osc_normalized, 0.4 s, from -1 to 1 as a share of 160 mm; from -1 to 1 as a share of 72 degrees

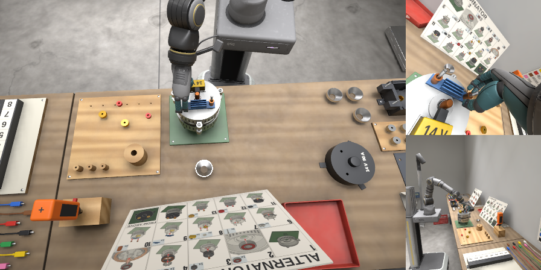R 504 -169 162, 1 -2 -100, 99 -11 1, 21, tips 13 22 105, 20 56 106, 6 56 106. Base. Camera 781 -99 674, -35 -2 -94, -9 100 1

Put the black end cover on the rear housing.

[0.014, 0.099, 0.275, 0.000, 0.000, 0.003, -0.06, 0.000, -0.070, 0.000, -0.003, 0.072, 0.000, 0.000, 0.069, 0.000, 0.000, 0.000, 0.000]
